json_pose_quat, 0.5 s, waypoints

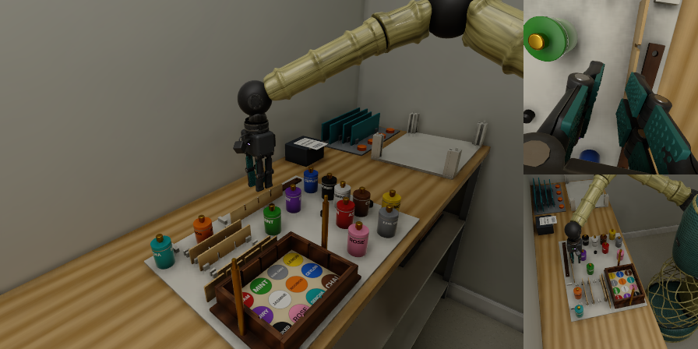R 816 12 983, 0 1 -100, 100 -6 0, 26. Base. Camera 187 482 1390, 71 -54 -44, -63 -78 -6
{"arm": {"position": [0.816, 0.012, 0.983], "rotation": [0.005, -0.728, -0.686, -0.002], "gripper": 0.026}, "base": [0.000, 0.000, 0.000]}

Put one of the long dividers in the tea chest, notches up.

{"arm": {"position": [0.847, -0.004, 0.947], "rotation": [0.000, -0.668, -0.744, -0.004]}}
